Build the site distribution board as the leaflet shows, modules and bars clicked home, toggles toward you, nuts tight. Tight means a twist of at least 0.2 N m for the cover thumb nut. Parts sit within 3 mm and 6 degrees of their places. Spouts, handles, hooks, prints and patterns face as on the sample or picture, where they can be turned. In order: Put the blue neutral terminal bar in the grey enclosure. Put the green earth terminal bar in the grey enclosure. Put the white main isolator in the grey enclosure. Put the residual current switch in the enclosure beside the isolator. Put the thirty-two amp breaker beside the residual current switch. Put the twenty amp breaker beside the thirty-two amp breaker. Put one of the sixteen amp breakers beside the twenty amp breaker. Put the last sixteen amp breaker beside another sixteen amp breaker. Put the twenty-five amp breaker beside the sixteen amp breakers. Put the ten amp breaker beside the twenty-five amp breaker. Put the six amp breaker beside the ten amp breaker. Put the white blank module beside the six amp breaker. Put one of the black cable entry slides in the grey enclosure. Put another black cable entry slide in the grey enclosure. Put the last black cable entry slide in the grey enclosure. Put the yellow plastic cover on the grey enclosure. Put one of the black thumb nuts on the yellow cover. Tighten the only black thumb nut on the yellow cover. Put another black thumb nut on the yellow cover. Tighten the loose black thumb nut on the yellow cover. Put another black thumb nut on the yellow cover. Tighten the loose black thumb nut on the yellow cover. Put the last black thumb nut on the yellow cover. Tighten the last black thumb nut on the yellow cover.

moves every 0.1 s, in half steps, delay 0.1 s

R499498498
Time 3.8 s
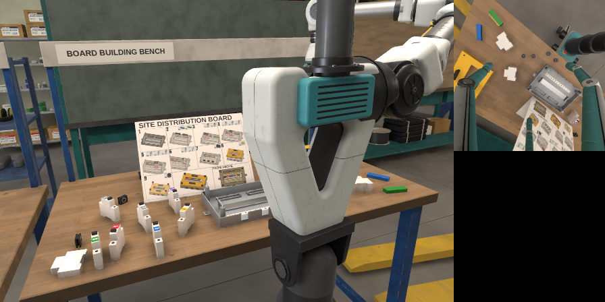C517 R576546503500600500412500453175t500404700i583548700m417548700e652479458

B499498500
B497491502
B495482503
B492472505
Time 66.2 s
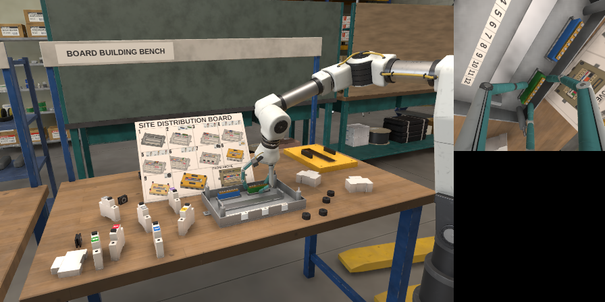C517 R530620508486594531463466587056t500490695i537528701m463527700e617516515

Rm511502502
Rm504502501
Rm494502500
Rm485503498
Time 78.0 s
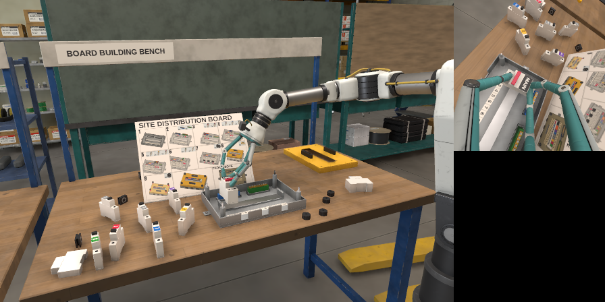C517 R501599487447582478465502594027t500452700i505504698m496504699e627531520

R493528497497500497500
R493526495
R495522496
R495518496
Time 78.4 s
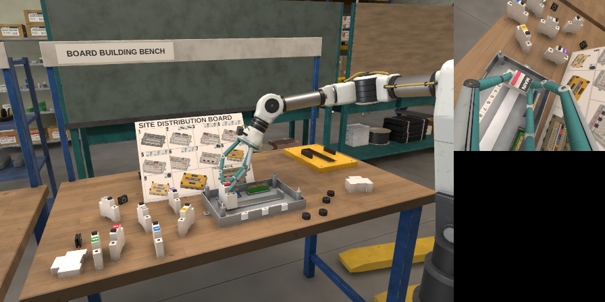C517 R500604487448582477465503593027t500452700i505504698m496504699e625534519

R497514497
R500510496
R500506496
hold
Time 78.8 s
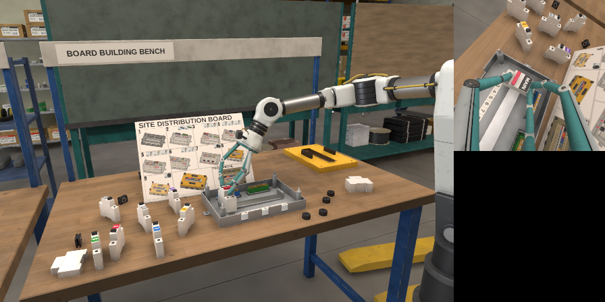C517 R500606487448582477465503593027t500452700i505504698m496504699e625535519

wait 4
R501498498
R501500498
R501506498e498500499
R501514498
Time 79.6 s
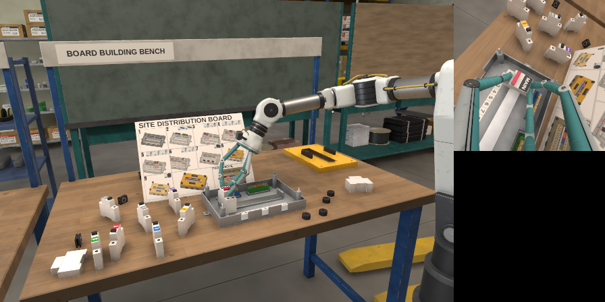C517 R500606487448582477465503594027t500452700i505504698m496504699e625535519

R503520499
R503528499
R504532500
R504536500
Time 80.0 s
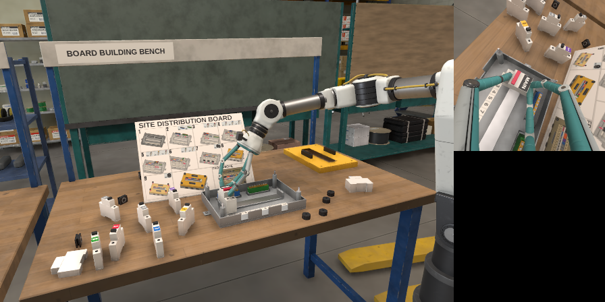C517 R500607487447582477465504594027t500451700i506502698m497503697e625536519

R504536500
hold
R504526495
R502516495
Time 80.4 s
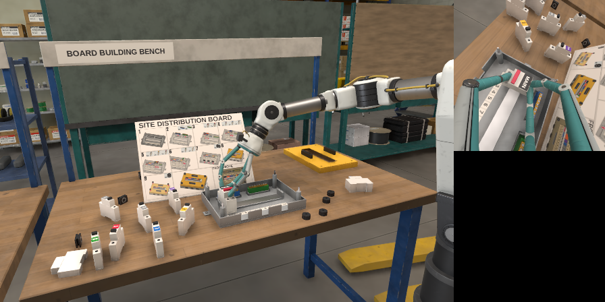C517 R500608487446581476465505594027t500451700i508502698m499502697e625537519

R501506494
R500496491
R500494491
R501492492
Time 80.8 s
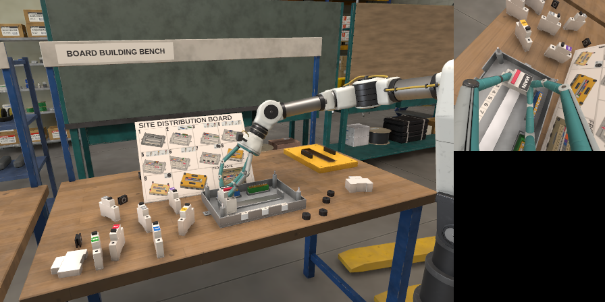C517 R500607487448582477465505594027t500451700i507502698m498503697e625536518

hold
R501494494
hold
hold
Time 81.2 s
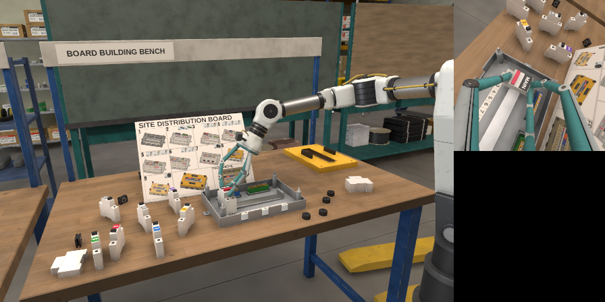C517 R500607487448582477465504594027t500451700i506502698m497503698e625535519

Rt500499500i512507500m501500500
Rt500473498i513507498
Rt500467497i511506497m500499500
Rt500476497i513508499m501497499
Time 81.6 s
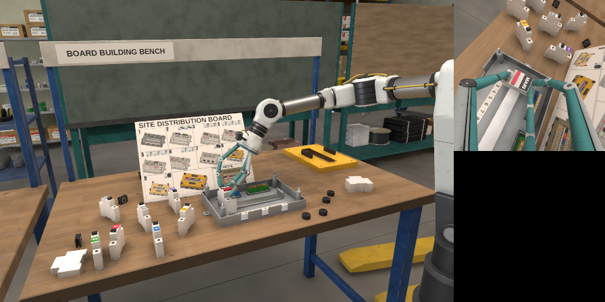C517 R500607487448582477465503594053t500426699i517508696m497505699e625535519

Rt500505501i505503502m502495498
Rt500515502i500500502m503493497
Rt500514502m503491497
Rm503490497
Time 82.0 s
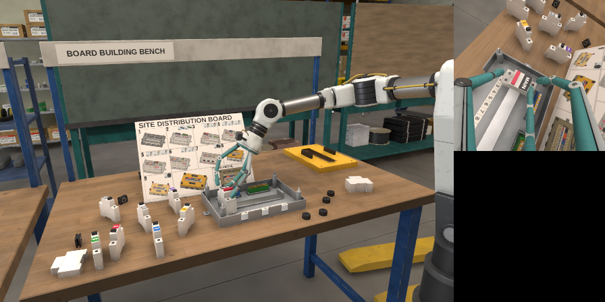C517 R500607487448582477465503594050t500435700i521511698m497504698e625535519

Rt500503500
Ri499500501m504490497
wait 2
Rm504491497
hold
Rm504492497
R500498496m503492497
R498496499m503493497
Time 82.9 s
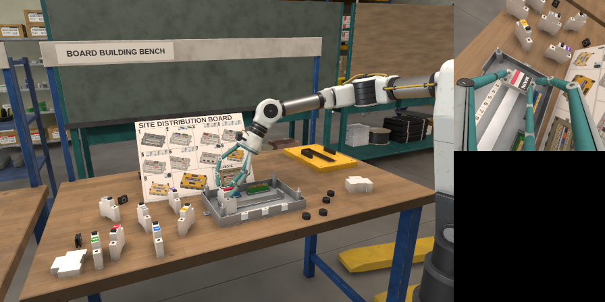C517 R500607487448582478465503594046t500438700i520510699m498502698e625535519

R497486501m503493498
R498468499m502494498
R503438499m503496498
R509412500498502499500m502499499
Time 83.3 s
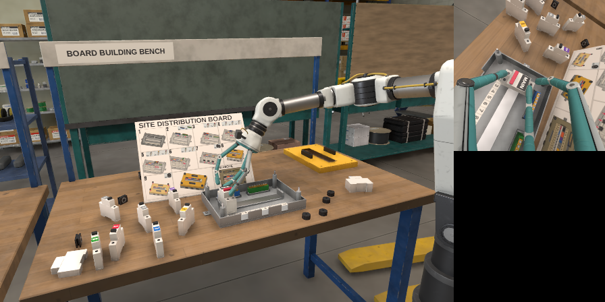C517 R499603487448582477465503593045t500438700i520510699m499499697e625533519

R526400505492508494500m501502500
R549406513481516488500t500501500m497504502
R583434525469526480500m496503503
R613466536460534472500t500501500i500501501m496502502
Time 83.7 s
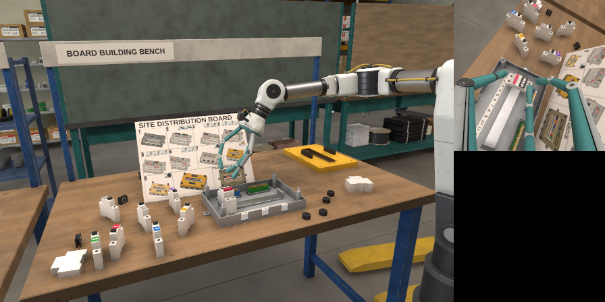C517 R506589489450583475472512595045t500438700i520510699m497502698e630526523

R636494544452542466500t500501500
R650512546448546460500e610516537
R656522546447548455500i499500500e613518532
R659524545448548453500e613518525
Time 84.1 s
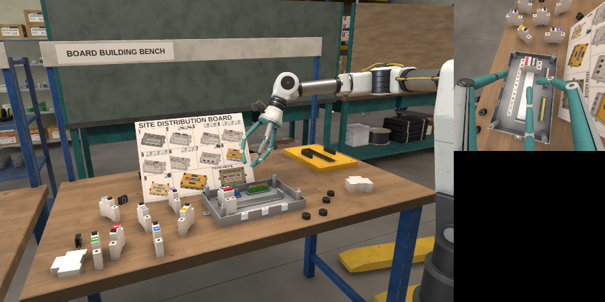C517 R529590496459583463500540592047t500439700i520511700m495503699e647527529

R659526545449548452500e614520519
R659526545451546448500e610516513
R659526545453546447500e603512508
R657526545455546443500e597512503
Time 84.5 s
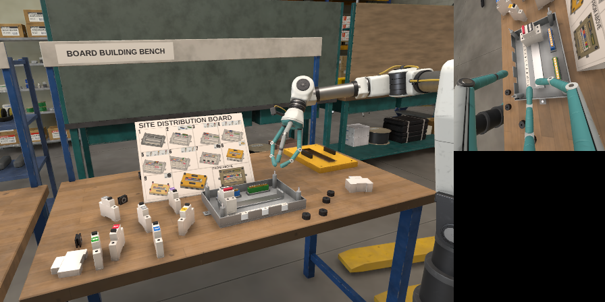C517 R554594503470581450535558573046t500439700i519511700m495503699e665530532

R657528545458546442500e594508500
R657528545458544440500e587506496
R659528545461544439500
R658526547464542438500
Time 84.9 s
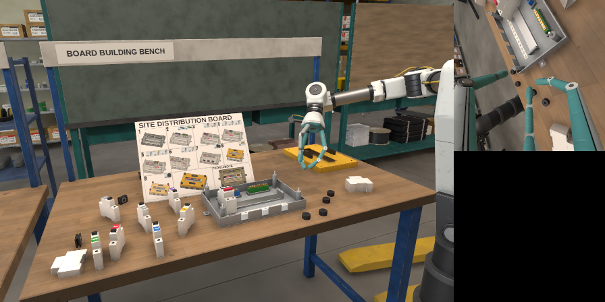C517 R580598510480576438568556547046t500439700i519511700m495503699e680531531

R659526545465542435500
R659528545466540433500
R657528545469538432500
R654530543470536433500e538506493
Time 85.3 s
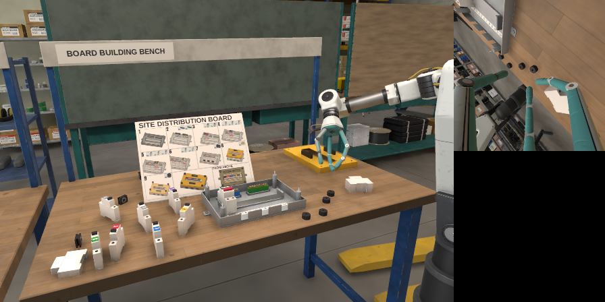C517 R606603517491568427592534520046t500439700i519511700m495503699e691532530

R638532538474530439500e527506492
R617534531479526447500
R583530521486518461500
R554526511491510474500
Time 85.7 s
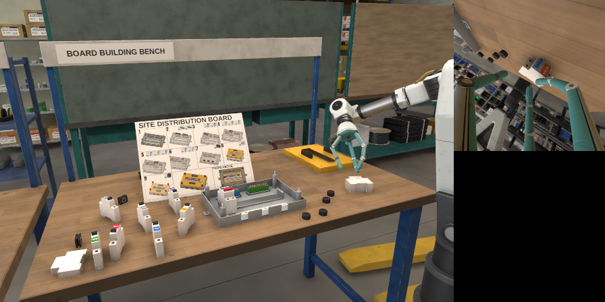C517 R626607522498560420600506502046t500439700i519511700m495503699e695533528

R529516504
hold
R503502497499500497500
hold
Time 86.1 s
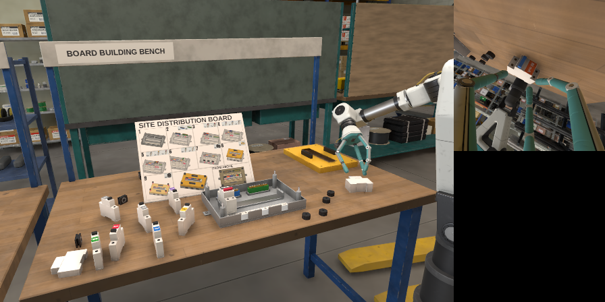C517 R630610523500558419600500500046t500439700i519511700m495503699e695534528

hold
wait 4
R497498497
hold
hold
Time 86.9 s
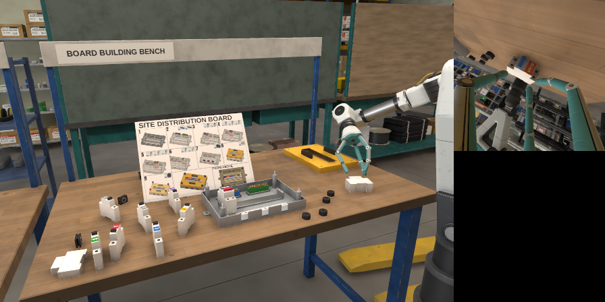C517 R629610523500558419600500500046t500439700i519511700m495503699e695534528

hold
hold
Ri486492500
hold
hold
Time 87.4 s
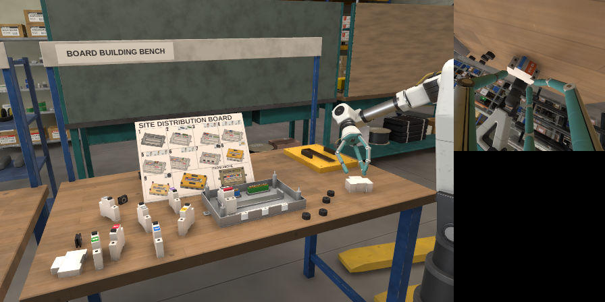C517 R629610523500558419600500500038t500439700i509505700m495503699e694534528

hold
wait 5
R502502496
R502508496
R502520496503500499500
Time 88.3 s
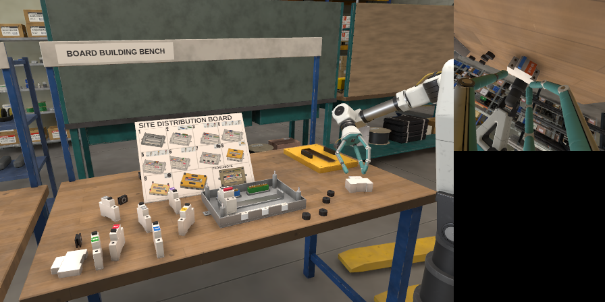C517 R630610523500558419600500500037t500439700i506504700m495503699e695534528

R502530496
R499538497
R499538497
R497534497
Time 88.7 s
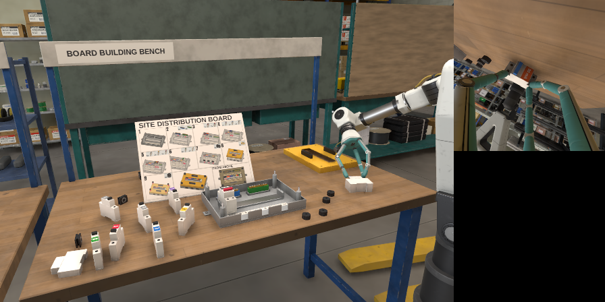C517 R630616523500559419600500500037t500439700i506504700m495503699e693537528

R495524496
R495514498
R495506498
hold
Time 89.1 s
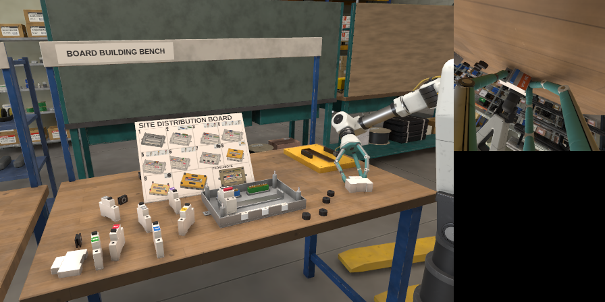C517 R629619523500559419600500500037t500439700i506504700m495503699e692539528

R497500497
hold
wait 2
Rt500514500i497498498
Rt500525500m504498498
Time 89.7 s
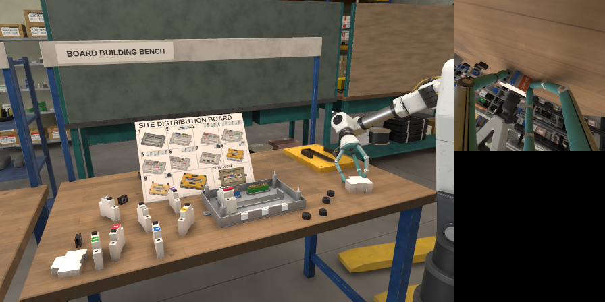C517 R629620523500559419600500500034t500443700i506504699m494503699e691539528

hold
Rt500526498i496496498m505496497
Rt500530496i494491497m507491496
Rt500532494i492485495m509485494
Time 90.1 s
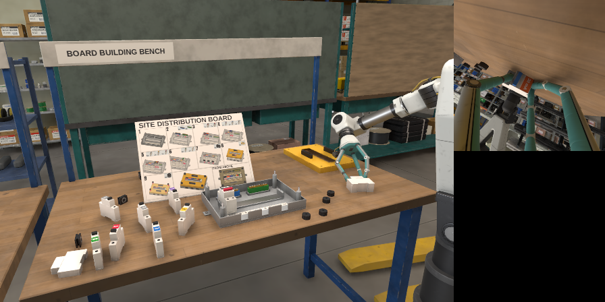C517 R629620523500559419600500500030t500457701i505509700m495509699e691539528

Rt500532494i490478492m511478492
Rt500532493i488472489m512472489
Ri486468487m515468487
hold
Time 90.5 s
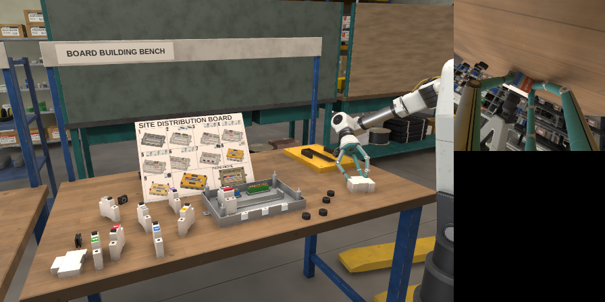C517 R629620523500559419600500500028t500454701i505506699m496506699e691539528

hold
hold
R497484497
R492472494502498505500
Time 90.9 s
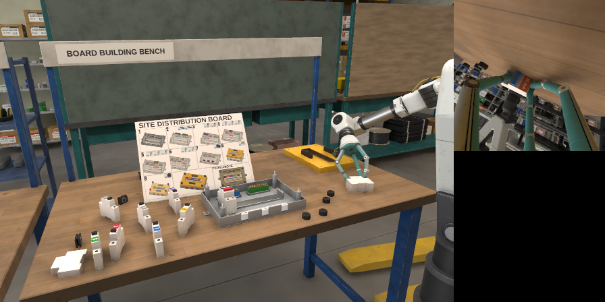C517 R629619523500559419600500500027t500452700i506503699m496503698e691539528

R474452489505494513500
R452438481510488526500
R416432472517480542500e499470506
R387434464522472555500e491472507
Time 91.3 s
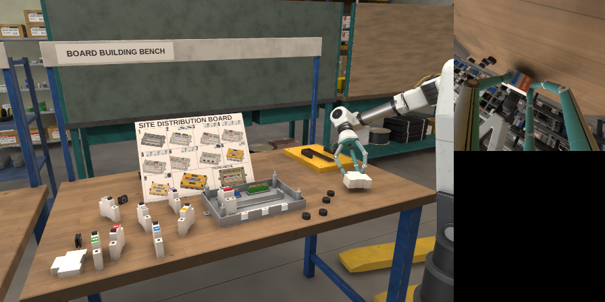C517 R622612521497563422599511505027t500452700i506503699m496503698e693535529

R362440455528466567500e479478508
R350444450532460571500
R344448447536458572500
R342450446536456572500
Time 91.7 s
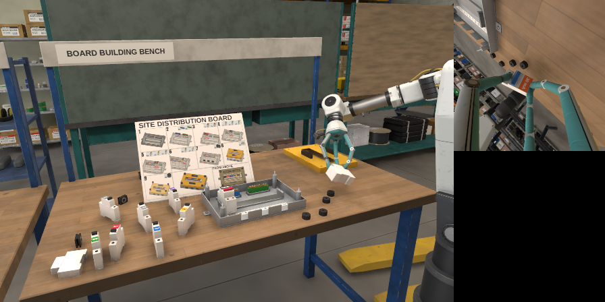C517 R600604515488572432586542529027t500452700i506503699m496503698e689532530

R342450446539454571500
R340452446542452569500e438494508
R340452446545452568500e431490507
R340452446546450564500
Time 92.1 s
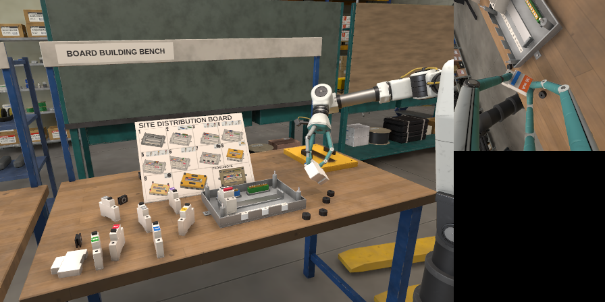C517 R574598508476579444555559559027t500452700i506503699m496503698e679531531

R340452446549450563500
R341454444551448559500
R341456444554448556500
R341456444555448554500e397482490
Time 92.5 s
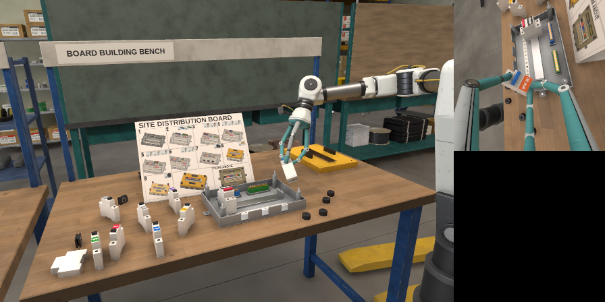C517 R548592501463583457516551585027t500452700i506503699m496503698e664529531

R340456446558448552500
R344462447560448548500
R358482451556452542500
R377506457549460537500
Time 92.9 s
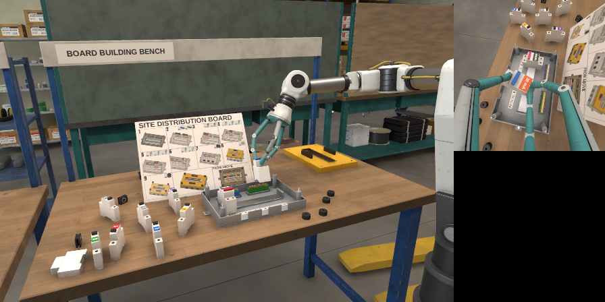C517 R523586494452583472480521596027t500452700i506503699m496503698e646525528

R410536467536470527500
R441560476525480517500
R469562486515490511500
R485554494
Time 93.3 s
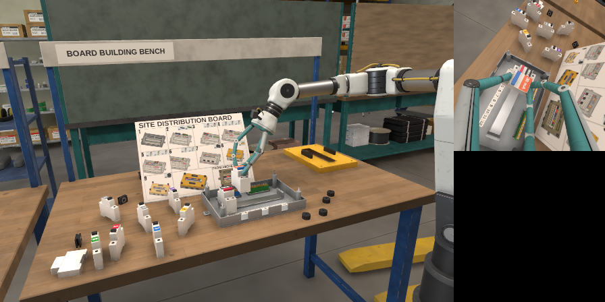C517 R510594490445581478466502594027t500452700i505503699m496503698e637529525

R495532496
hold
hold
hold
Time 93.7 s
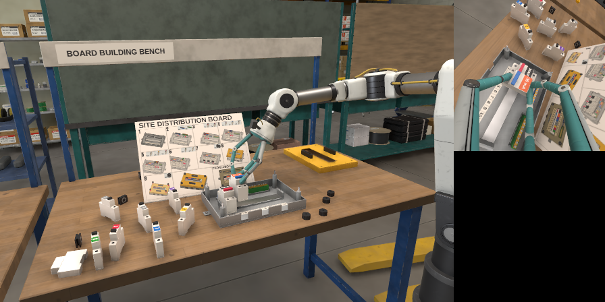C517 R509598490444580479465500594027t500452700i505503699m496503698e637531525

hold
R499504497501500498500
R499508497500500496500
R497518497
R495524496500500496500
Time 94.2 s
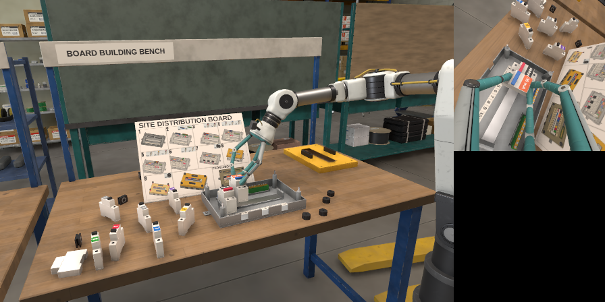C517 R509599490445581479465501594027t500452700i505503699m496503698e636532524

R495526496
R493524495
R495520496
R495518496
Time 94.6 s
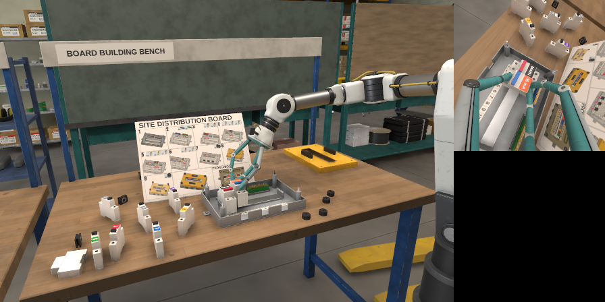C517 R509604490446582479465501594027t500452700i505503699m496503698e634534523

R498514495
R498510495
R500506496
hold
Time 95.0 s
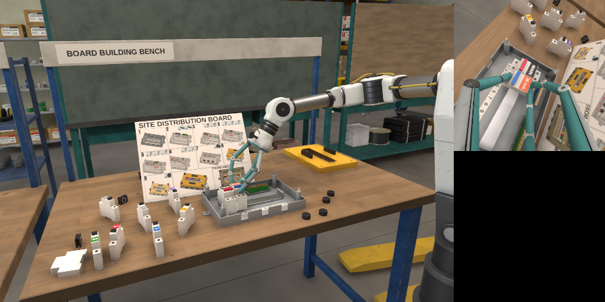C517 R508606490446582479465501594027t500452700i506503699m496503698e634535523

hold
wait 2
R499498497e496496500
R499500497
R501506498
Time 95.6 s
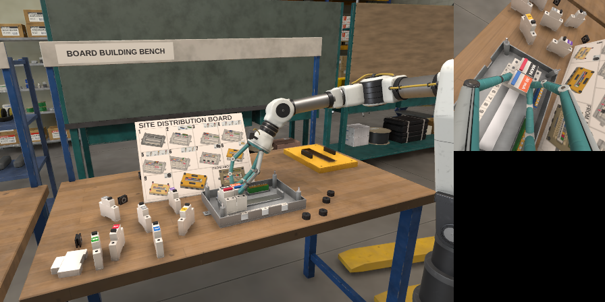C517 R508606490446582479465501594027t500452700i505503699m496503698e633535523

R502514496
R503522497
R505528498
R505534498
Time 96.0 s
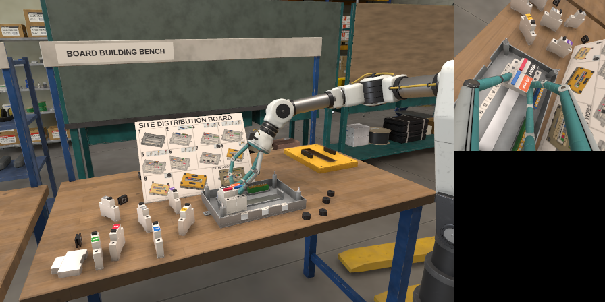C517 R508607490446581479465501594027t500451700i506503699m497503698e634535523

R505536498
R503536497
hold
R502530496
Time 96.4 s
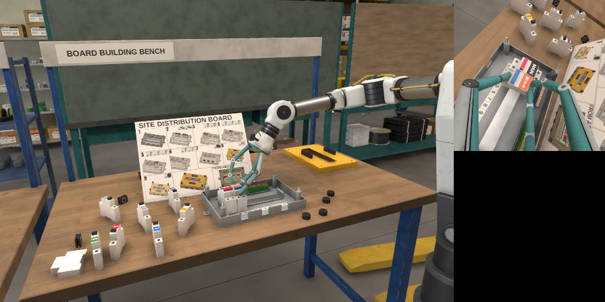C517 R508608490445580478466502594027t500450700i508501699m500502696e634537523

R502522496504498495500i490501498m495500502
R501514494i485502497m492500503
R498504495t500536494i481500495m489497504
R499498497t500524496i479486492m491484502
